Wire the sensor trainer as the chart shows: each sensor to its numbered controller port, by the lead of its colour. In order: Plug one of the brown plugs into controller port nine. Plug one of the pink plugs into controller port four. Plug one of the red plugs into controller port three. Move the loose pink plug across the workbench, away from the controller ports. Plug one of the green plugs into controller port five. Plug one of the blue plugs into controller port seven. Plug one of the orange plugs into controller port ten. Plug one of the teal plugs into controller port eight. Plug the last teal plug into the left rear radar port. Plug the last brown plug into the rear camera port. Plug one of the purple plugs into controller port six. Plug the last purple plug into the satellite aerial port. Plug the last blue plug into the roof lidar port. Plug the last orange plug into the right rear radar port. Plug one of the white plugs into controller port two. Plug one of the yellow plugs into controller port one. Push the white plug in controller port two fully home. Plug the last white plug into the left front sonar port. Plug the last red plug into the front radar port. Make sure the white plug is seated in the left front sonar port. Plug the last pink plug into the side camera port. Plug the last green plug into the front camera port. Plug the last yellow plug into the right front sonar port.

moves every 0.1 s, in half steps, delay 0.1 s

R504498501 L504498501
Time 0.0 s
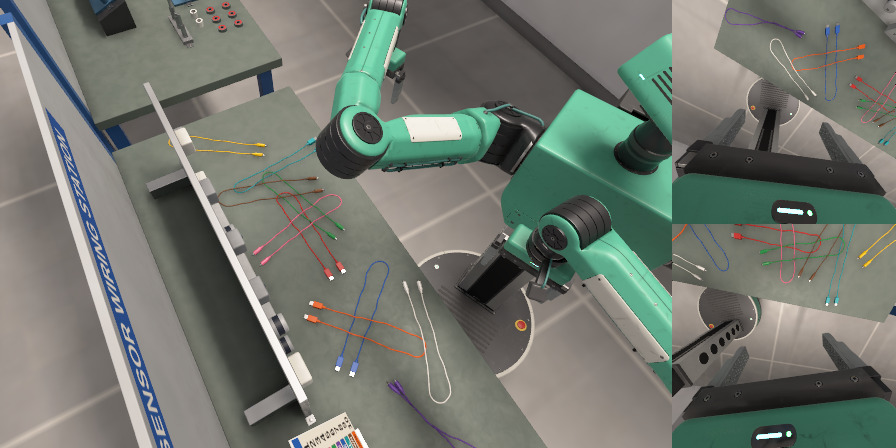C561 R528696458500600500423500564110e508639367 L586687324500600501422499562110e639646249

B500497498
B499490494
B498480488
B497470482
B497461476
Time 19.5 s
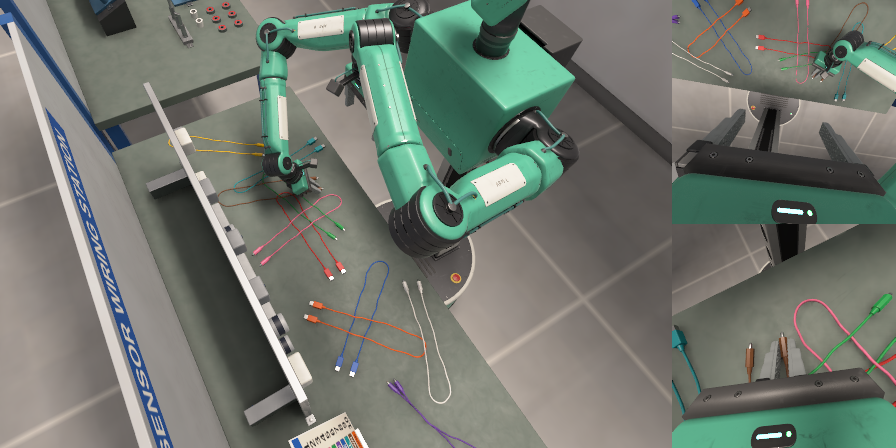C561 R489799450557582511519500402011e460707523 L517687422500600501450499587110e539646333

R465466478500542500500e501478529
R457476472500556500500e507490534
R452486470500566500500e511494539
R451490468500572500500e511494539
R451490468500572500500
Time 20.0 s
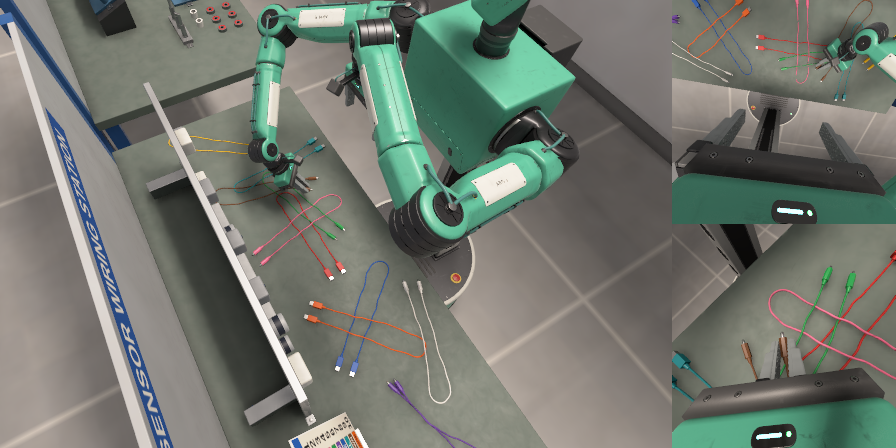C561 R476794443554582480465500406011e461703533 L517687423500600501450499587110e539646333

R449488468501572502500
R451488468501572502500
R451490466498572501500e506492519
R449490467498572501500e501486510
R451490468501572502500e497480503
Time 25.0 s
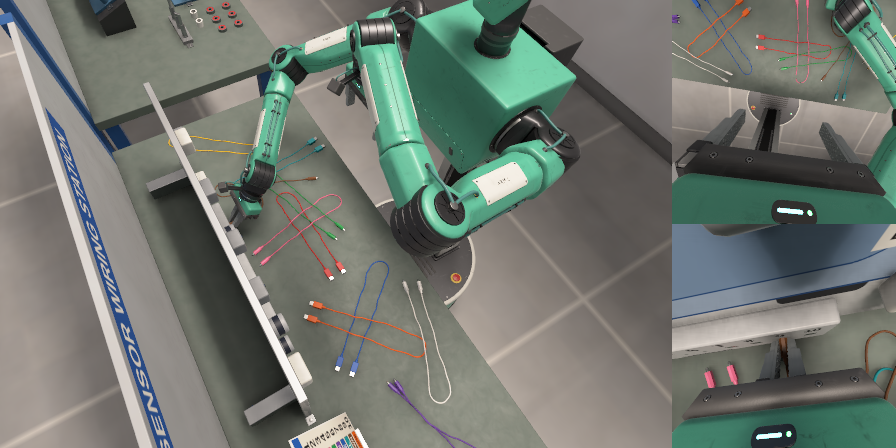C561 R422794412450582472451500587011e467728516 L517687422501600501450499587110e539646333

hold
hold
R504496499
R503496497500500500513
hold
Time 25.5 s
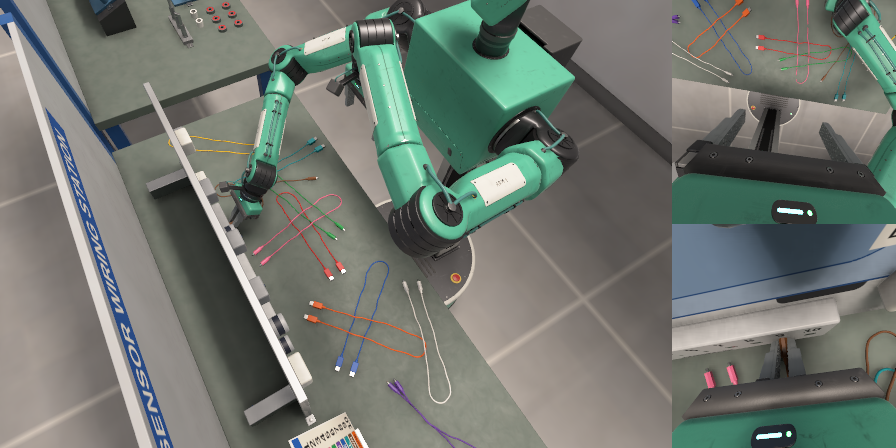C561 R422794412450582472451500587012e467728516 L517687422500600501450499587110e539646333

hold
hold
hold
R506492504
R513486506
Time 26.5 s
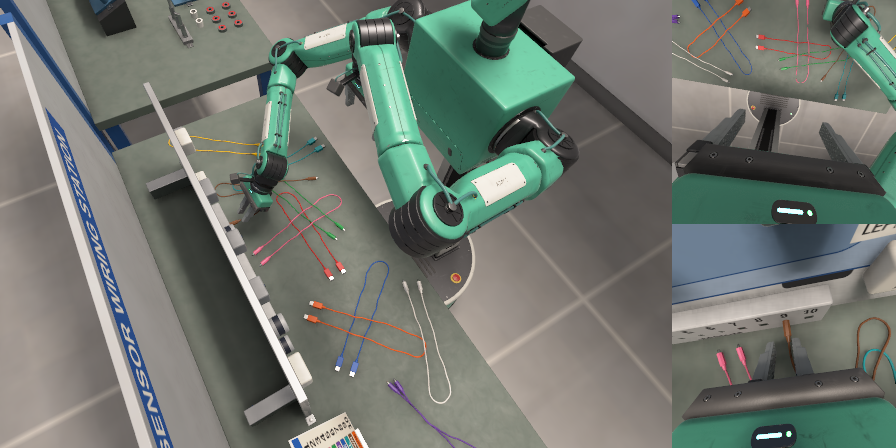C561 R434787414451582470449500586024e467726521 L517687423500600501450499587110e539646333

R561504444500486500500
R556516420502482499500e501520432
R550522410502480499500e499518422
R544520416500478500500e502516430
R538518430500480500500e504512444
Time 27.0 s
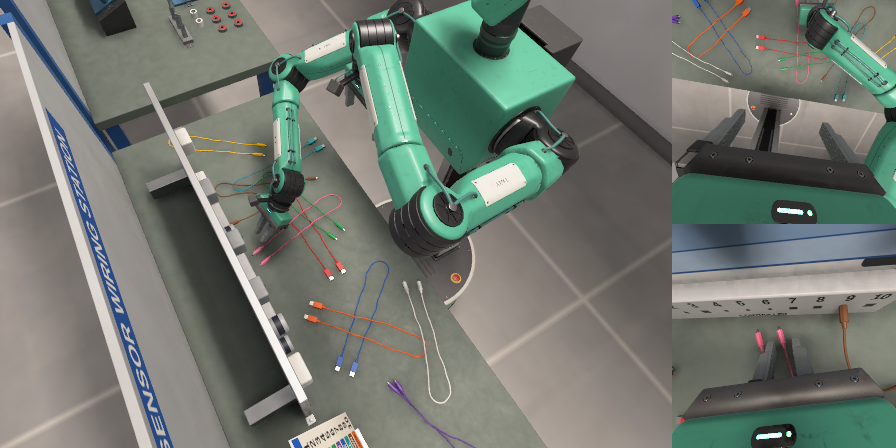C561 R449792392458582462433500575024e468731505 L517687422500600501450499587110e539646333

R526510451498484501500e504506461
R518504471498488501500
R509502489500494500500
hold
R502498499
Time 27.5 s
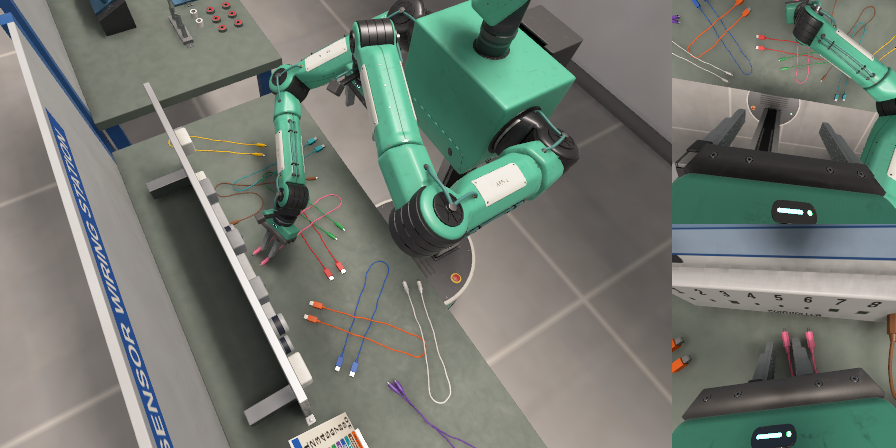C561 R452794386460582459428500570024e468732500 L517687422500600501450499587110e539646333

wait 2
R499512496
R496526493500498500500
R493538492
R491542491
R494534494
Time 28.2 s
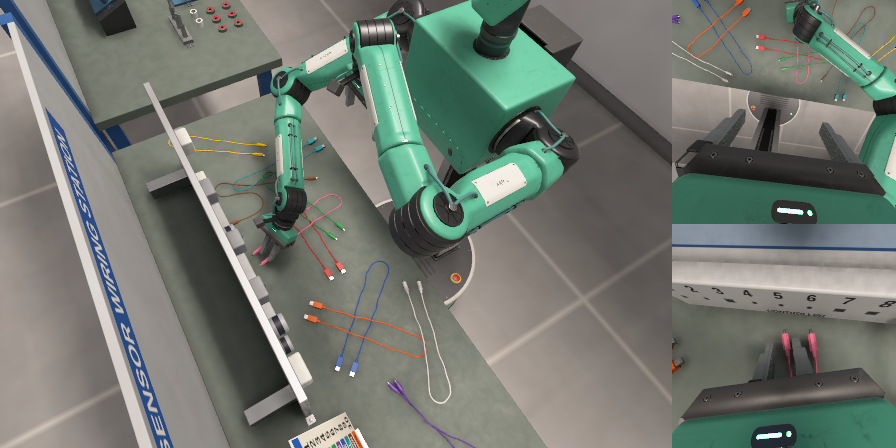C561 R450800385461582459428500569024e471735497 L517687422500600501450499587110e539646333

R499520496
R502508499
R502502499
hold
R503498501500500500476
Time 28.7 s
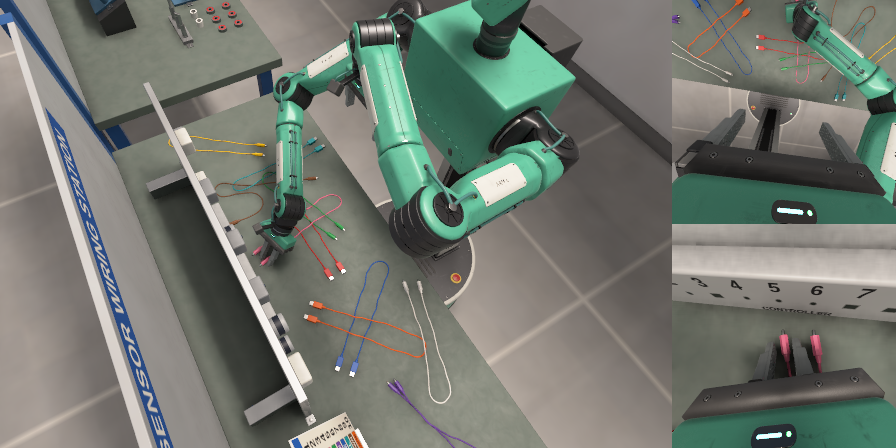C561 R449805384461582458428500569024e472737496 L517687422500600501450499587110e539646333

hold
hold
hold
R500498500
hold
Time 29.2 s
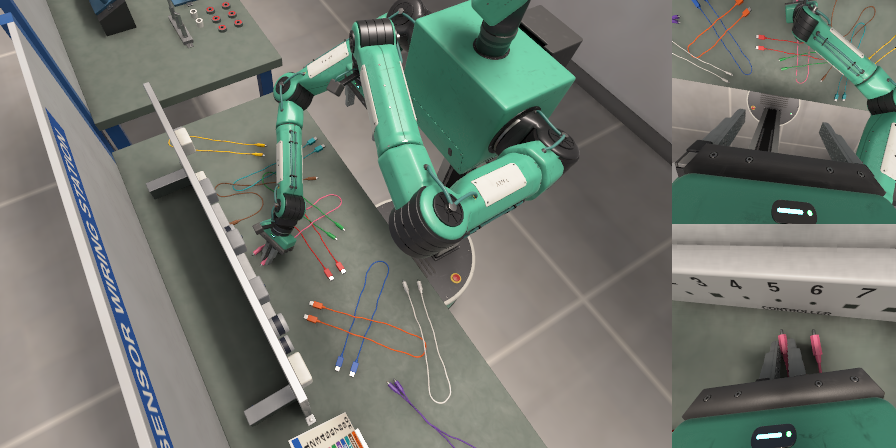C561 R449805384461582458428500569011e472737496 L517687422500600501450499587110e539646333

hold
hold
R508492504
R515486508e496494506
R524478515e494492513
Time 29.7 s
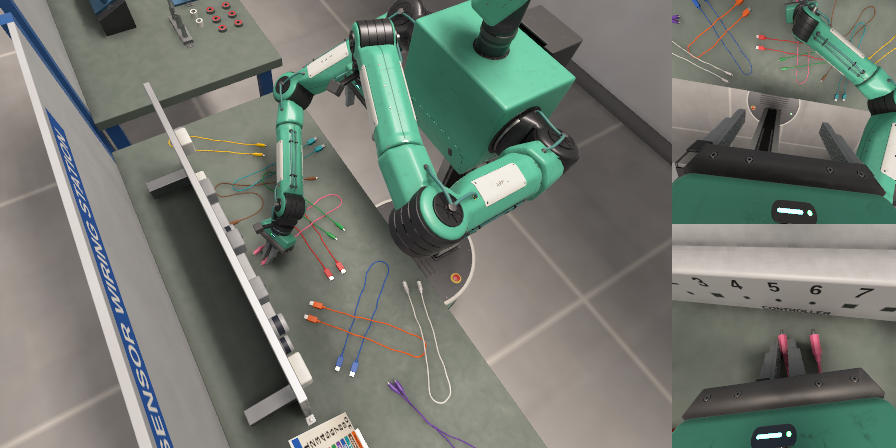C561 R451803385461582458428500569011e471736497 L517687422500600501450499587110e539646333

R534470518e496494518
R543464515500506500500e499500511
R549458507500514500500e504506494
R549458488501522502500e510512467
R542464467501530502500
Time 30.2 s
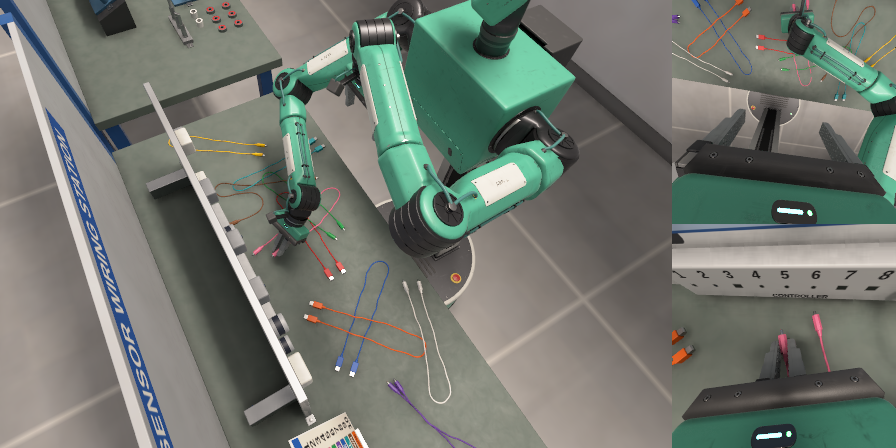C561 R463793386455582463437500578011e472737498 L517687423500600501450499587110e539646333

R525478454502530499500
R504492450502526499500
R481504456500518500500
R466514467
R465514476e498492475
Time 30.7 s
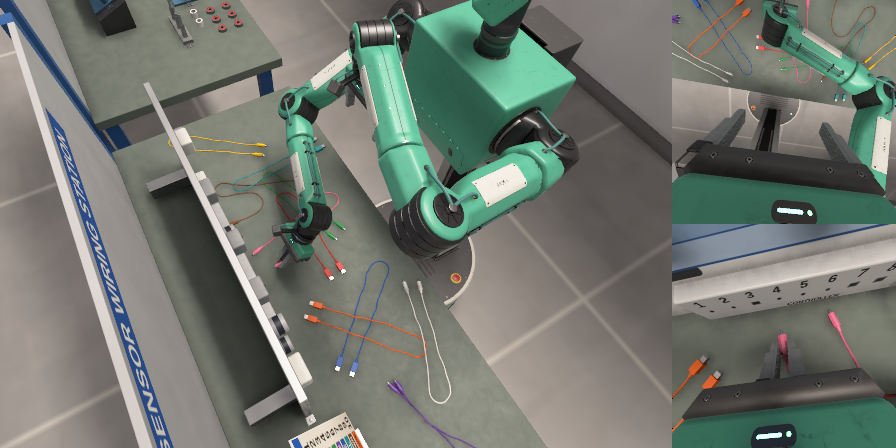C561 R460793375450582472451500587011e476740481 L517687422500600501450499587110e539646333

R471508482
R482502489
R492500494
R497498497
hold
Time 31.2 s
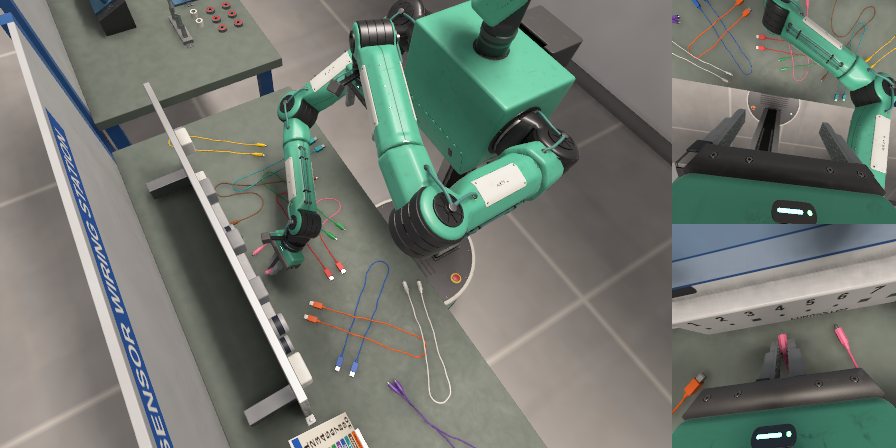C561 R455795372451582472451500587011e476739479 L517687422500600501450499587110e539646333

hold
hold
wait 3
R501498504
hold
hold
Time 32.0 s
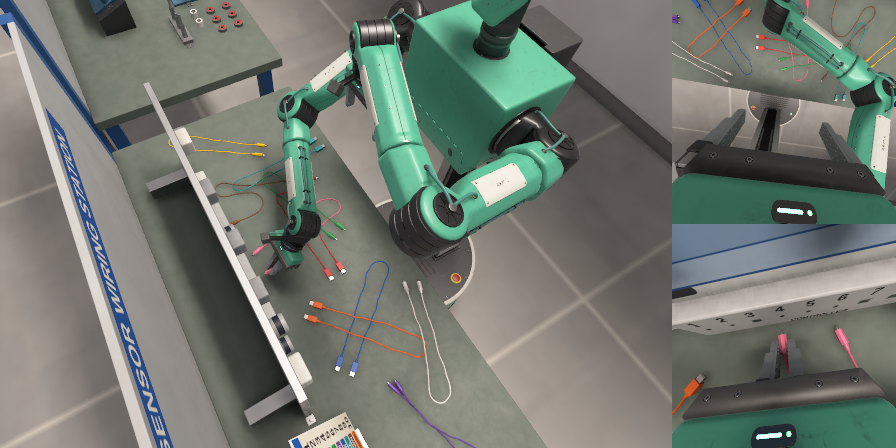C561 R455795372451582472451500587011e475739479 L517687422500600501450499587110e539646333

hold
hold
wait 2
R493498498
R484498495
R480498492
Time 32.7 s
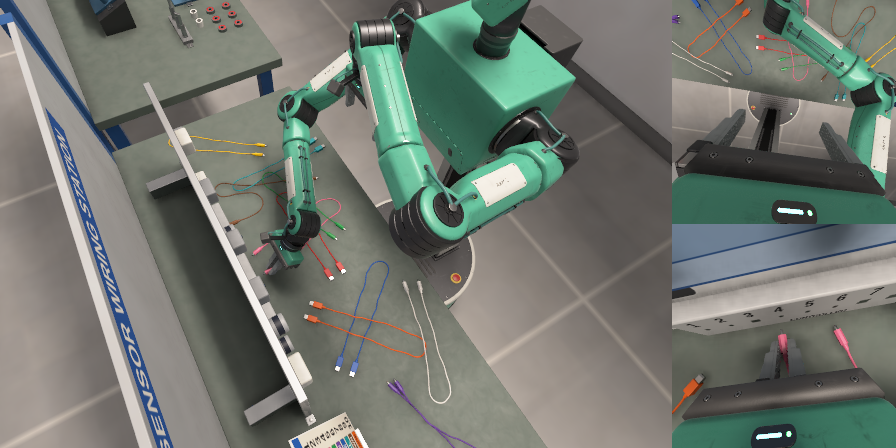C561 R453795372451582472451500587011e475738479 L517687422500600501450499587110e539646333

R482498489
R484498491
R487496494
hold
hold
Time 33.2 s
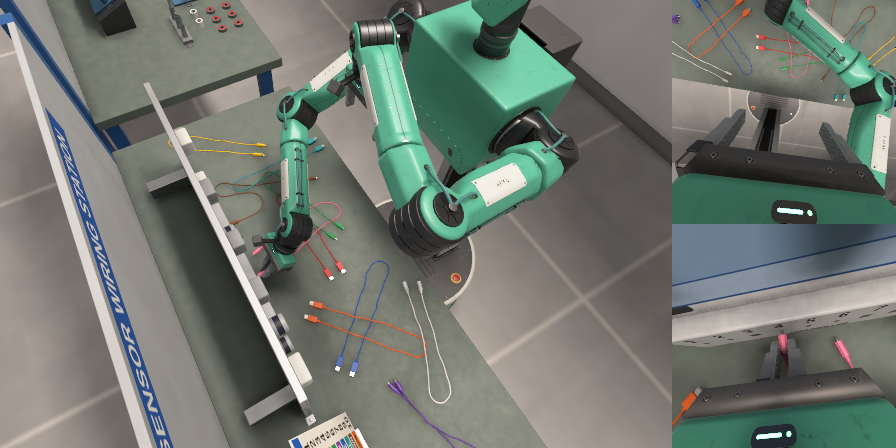C561 R449795370451583472451500587011e475737477 L517687422500600501450499587110e539646333

hold
R490498495
R484498491
R482498489
R479496488
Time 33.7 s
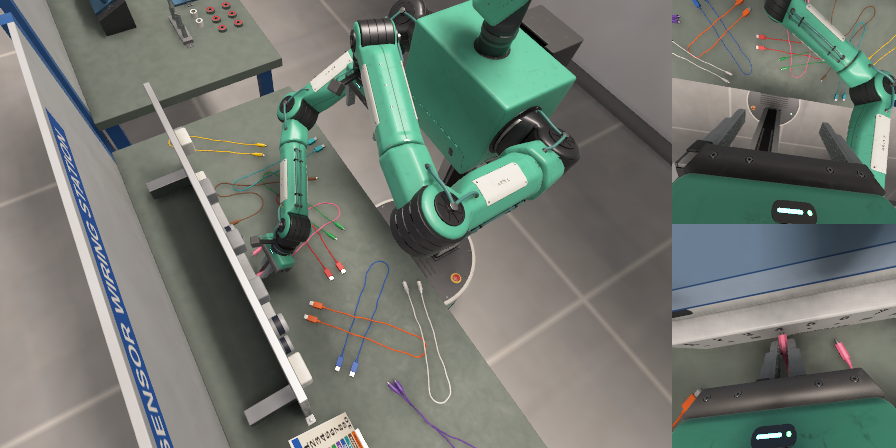C561 R448795369452583473451500587011e475737476 L518687423500600501450499587110e539646333

hold
hold
R485498492
hold
R487498494
R495498497
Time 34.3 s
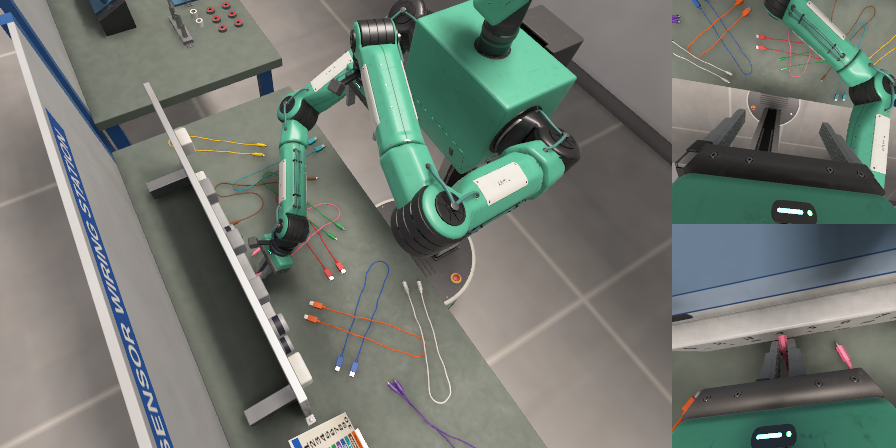C561 R448795369452583473451500587011e475737475 L518687423500600501450499587110e539646333

R503498501
R505498503e499498503
R505498503499500503500
hold
hold
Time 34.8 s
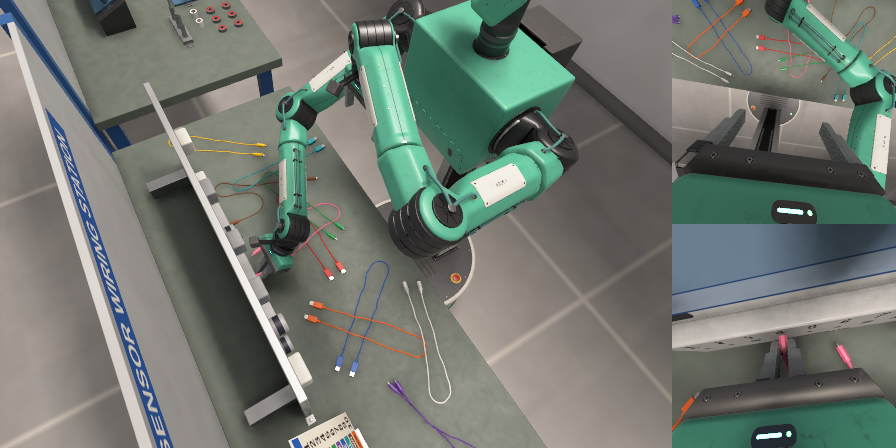C561 R448795369450582472451500587011e475737476 L517687422500600501450499587110e539646333

R503496501
R502498499500500500513
hold
hold
R501498502
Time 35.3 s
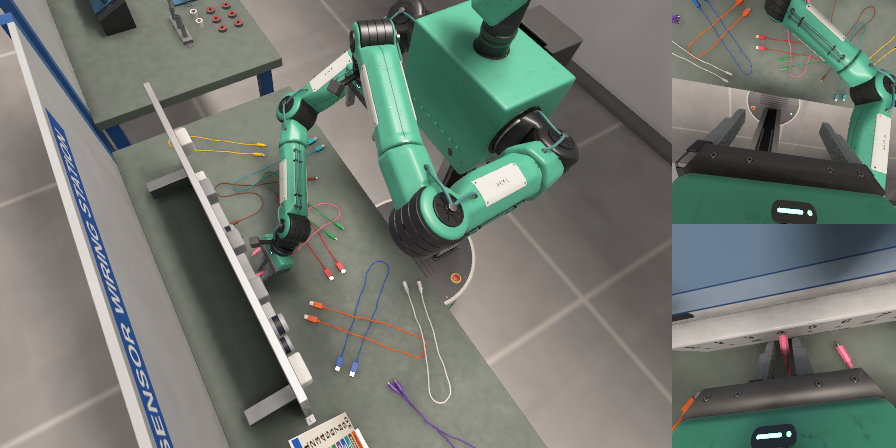C561 R448795369450582472451500587024e475737476 L517687422500600501450499587110e539646333

R501496502
R506492504
R513484508
R528474516
R544466523500498500500
R554466528500488500500e487494532
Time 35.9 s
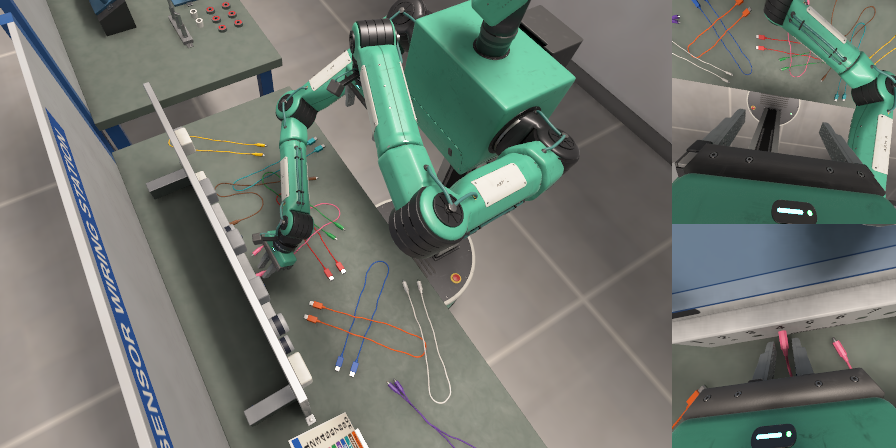C561 R454790372450582471450500587024e474737480 L517687422500600501450499587110e539646333

R556470528500474500500
R549482521500460500500
R542492513500448500503
R538502506500438500500
R539506502500432500500e473464539
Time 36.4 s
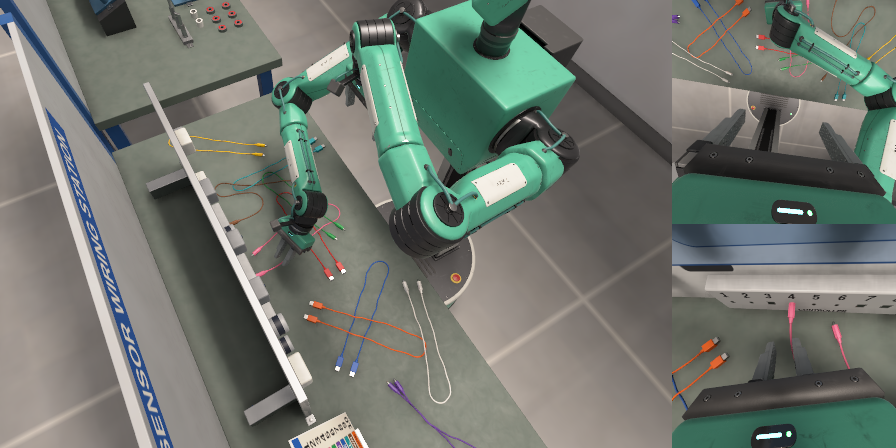C561 R465786377463582456424500565027e469733492 L517687422500600501450499587110e539646333

R545510502500428500500e472458528
R551512502500428500500e477460518
R562514502500430500500e480464504
R570514502500430500500e480462492
R572516501499430498500
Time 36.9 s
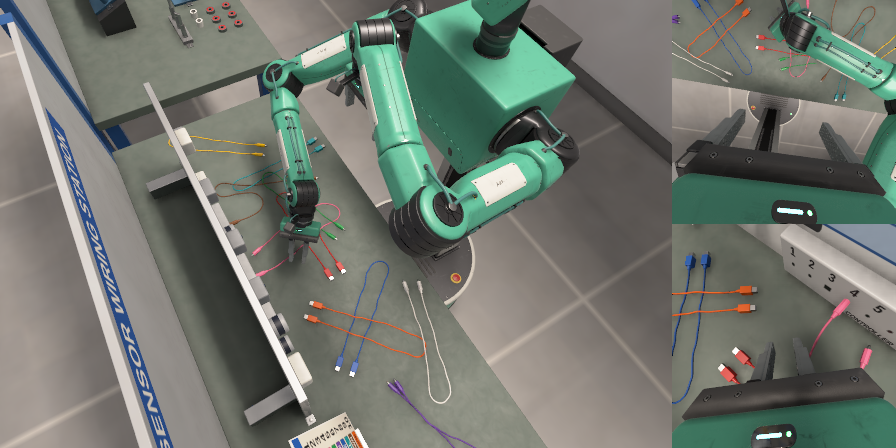C561 R482790377501582443400499497027e463723496 L517687422500600501450499587110e539646333

R570516500499430498500
R563514500500438500500
R553512501500448500500
R540508501500462500500
R526504502500478500500
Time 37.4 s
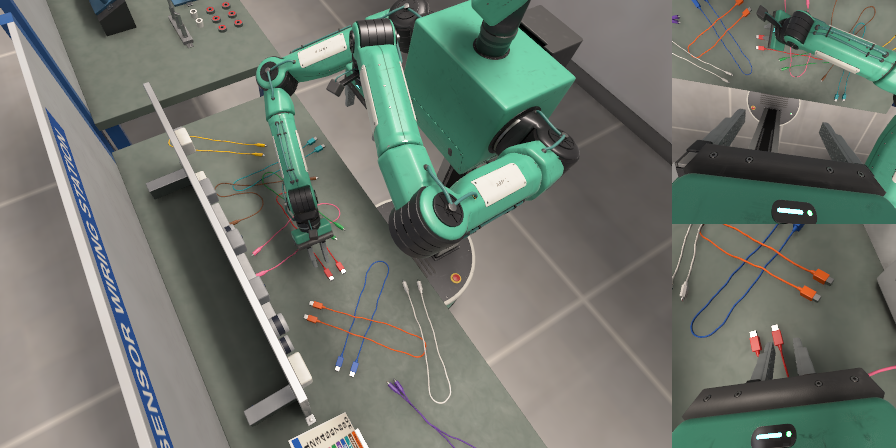C561 R497794377530582451415500447027e461718489 L517687422500600501450499587110e539646333

R513500502500490500500
R506498500500496500500
R502498499
hold
hold
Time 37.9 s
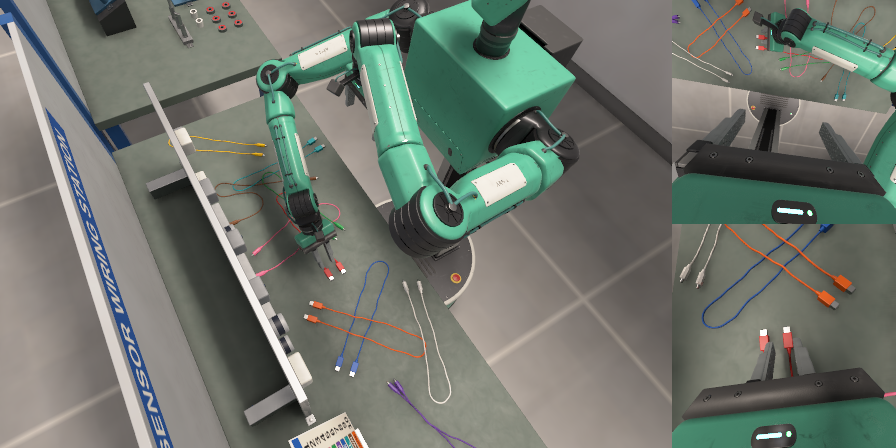C561 R498794377533582453418500443027e462718488 L517687422500600501450499587110e539646333

R503512495500502500500
R505526490500506500500
R506538487500506500500e512520479
R506540485500506500500
R504532488
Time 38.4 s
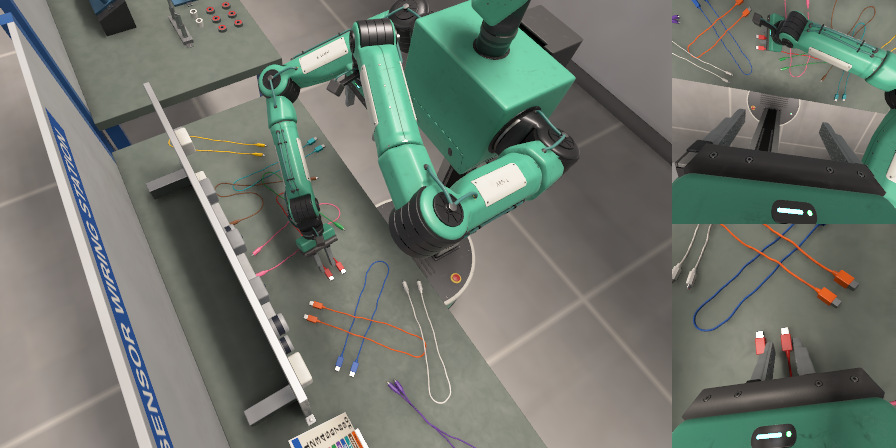C561 R499802375531582452416501446027e464722485 L517687422500600501450499587110e539646333

R504522494
hold
hold
hold
R503500501500500500473
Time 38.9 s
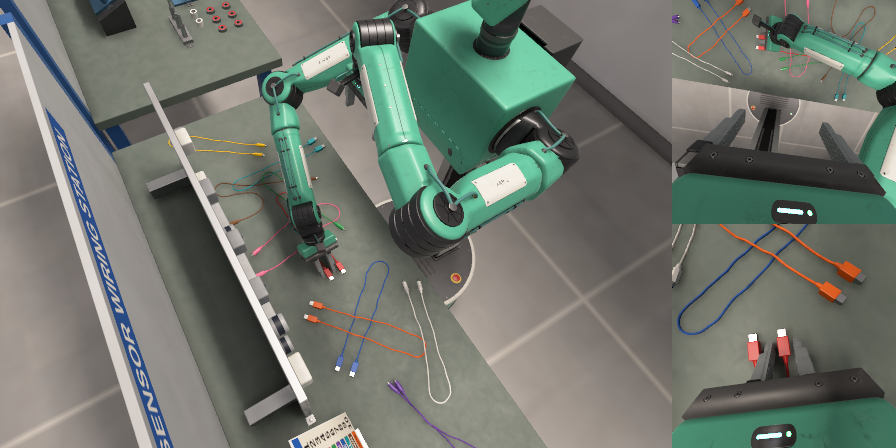C561 R499805374531582452415500447025e465724484 L517687422500600501450499587110e539646333

hold
R503500501
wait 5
R501492502
R499482504
R496468506501504502500
